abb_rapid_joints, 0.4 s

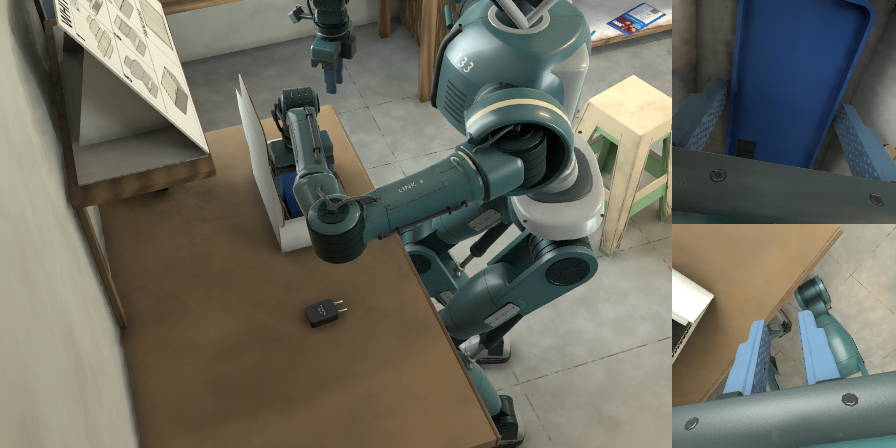R joints 93 46 -83 125 98 -97 100, 349 -149 128, -1 0 -100, -34 -94 1, 24. L joints 82 28 -87 108 82 -91 8, 406 65 37, 1 0 -100, -95 -32 -1, 87. Torso joints 328. Base. Camera 290 1208 1184, 3 -67 -74, -100 -2 -3
T_ROB_R: MoveAbsJ [93.4,46.0,-82.8,125.2,98.0,-96.7,99.9], vmax, fine, tool0;
T_ROB_R: g_MoveTo 24.2;
T_ROB_L: MoveAbsJ [81.6,27.8,-87.4,107.7,81.8,-91.1,8.2], vmax, fine, tool0;
T_ROB_L: g_MoveTo 86.6;
Set_torso [328.0];
Set_base [0.0,0.0,0.0];

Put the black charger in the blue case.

T_ROB_L: MoveAbsJ [86.2,30.4,-83.2,112.2,87.1,-95.9,5.2], vmax, fine, tool0;
